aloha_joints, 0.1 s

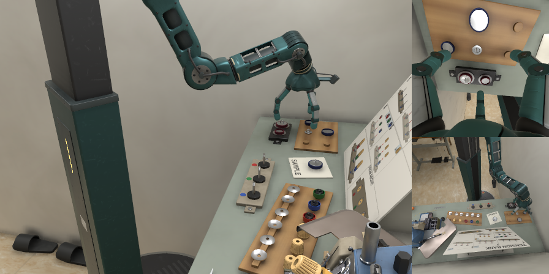R joints 27 16 92 27 -78 138, 492 -156 68, 0 0 -100, -96 -29 0, 121, tips 0 -69 153, 60 35 153, -60 34 153. Torso joints 733. Base. Camera -363 -938 534, 49 76 -42, 83 -56 -4
[0.473, 0.278, 1.614, 0.469, -1.370, 2.409, 0.82, 0.000, -0.069, 0.153, 0.060, 0.035, 0.153, -0.060, 0.034, 0.153, 0.733, 0.000, 0.000, 0.000]

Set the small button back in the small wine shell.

[0.471, 0.348, 1.489, 0.466, -1.312, 2.400, 0.71, 0.000, -0.065, 0.153, 0.050, 0.029, 0.153, -0.050, 0.028, 0.153, 0.733, 0.000, 0.000, 0.000]
